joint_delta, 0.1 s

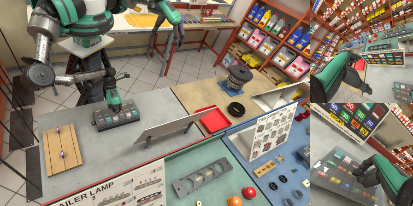R joints 47 53 -94 123 10 -91 120, 341 -187 87, 4 0 -100, 80 -59 4, 11, tips 14 32 124, 23 58 125, 6 59 125, -10 42 56, -22 42 51. L joints 97 0 -59 76 52 -108 61, 490 -85 555, 0 0 -100, -100 0 0, 96, tips 15 12 123, 21 -106 124, 4 -106 125, -13 -107 122, -28 -104 102. Torso joints 440. Base. Camera 710 -684 871, -20 64 -74, 86 48 19

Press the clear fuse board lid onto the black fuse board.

R490492496479492514504489t503518494i499491497m500493497r500500500l501499500 L500498499493499503497500 B500500500
